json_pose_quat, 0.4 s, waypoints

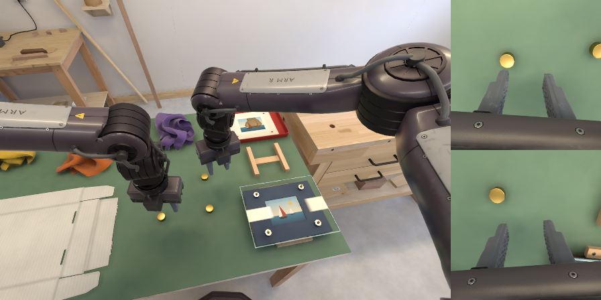R 499 38 79, 2 1 -100, 42 -91 0, 40. L 369 168 80, 3 0 -100, 2 -100 0, 40. Base. Head 2 50. Camera 133 5 602, 64 2 -77, 4 -100 0
{"right": {"position": [0.499, 0.038, 0.079], "rotation": [0.001, -0.977, -0.213, -0.009], "gripper": 0.040}, "left": {"position": [0.369, 0.168, 0.080], "rotation": [0.001, 1.000, 0.008, 0.013], "gripper": 0.040}, "base": [0.000, 0.000, 0.000], "head": [0.036, 0.872]}

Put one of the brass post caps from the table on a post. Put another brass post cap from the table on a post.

{"right": {"position": [0.509, 0.086, 0.052], "rotation": [-0.001, -0.993, -0.116, 0.001]}, "left": {"position": [0.369, 0.197, 0.053], "rotation": [-0.001, 0.994, 0.108, 0.000]}}
